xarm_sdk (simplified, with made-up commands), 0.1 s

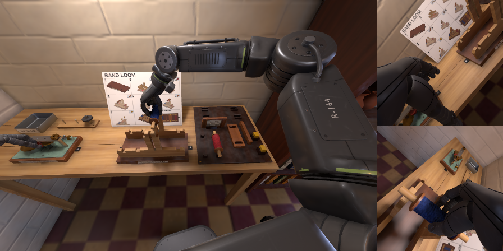R 519 13 230, -3 -11 -99, 21 97 -12, 25, tips 12 23 106, 20 61 106, 3 61 105, -9 34 55, -18 33 50. L 402 381 237, 0 0 -100, -91 42 0, 81, tips 13 10 103, 18 -89 104, 3 -90 105, -11 -90 102, -24 -88 86. Base. Head -14 46. Camera 131 -18 541, 67 -17 -72, -25 -97 0
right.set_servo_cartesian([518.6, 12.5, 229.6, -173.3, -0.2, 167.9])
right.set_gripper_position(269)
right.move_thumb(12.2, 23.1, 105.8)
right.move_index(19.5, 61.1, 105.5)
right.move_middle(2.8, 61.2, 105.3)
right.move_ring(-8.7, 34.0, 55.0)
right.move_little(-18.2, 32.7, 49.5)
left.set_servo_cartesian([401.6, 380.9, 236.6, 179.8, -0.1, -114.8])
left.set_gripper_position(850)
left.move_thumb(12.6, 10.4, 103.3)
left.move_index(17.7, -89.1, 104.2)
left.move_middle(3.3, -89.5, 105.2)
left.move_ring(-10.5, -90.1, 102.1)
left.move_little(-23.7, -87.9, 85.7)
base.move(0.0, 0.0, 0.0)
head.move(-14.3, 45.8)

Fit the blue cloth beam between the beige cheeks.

right.set_servo_cartesian([534.8, 84.1, 225.9, -172.2, 0.2, 167.4])
right.set_gripper_position(113)
right.move_thumb(12.0, 33.3, 103.7)
right.move_index(19.3, 57.9, 105.0)
right.move_middle(3.0, 56.6, 104.1)
right.move_ring(-8.7, 33.9, 55.1)
right.move_little(-18.0, 32.7, 49.5)
left.set_servo_cartesian([401.6, 380.7, 236.6, 179.8, -0.1, -114.8])
base.move(0.0, -0.1, 0.0)
